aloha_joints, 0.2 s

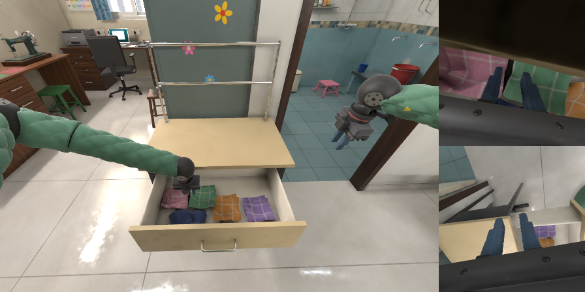R joints 97 77 -93 124 -95 84 -44, 644 -421 972, 20 1 -98, -98 -3 -20, 25. L joints 92 39 -125 118 59 -60 93, 649 139 678, 22 2 -98, 3 -100 -1, 29. Torso joints 597. Base. Head 0 39. Camera 147 -3 1367, 77 0 -64, 0 -100 0
[1.612, 0.675, -2.179, 2.066, 1.036, -1.055, 1.615, 0.27, 1.686, 1.343, -1.624, 2.168, -1.666, 1.461, -0.769, 0.22, 0.597, 0.000, 0.000, 0.000, 0.002, 0.680]

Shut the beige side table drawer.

[1.640, 0.693, -2.188, 2.093, 1.050, -1.060, 1.611, 0.27, 1.675, 1.343, -1.611, 2.168, -1.667, 1.464, -0.769, 0.22, 0.597, 0.000, 0.000, 0.000, 0.002, 0.680]
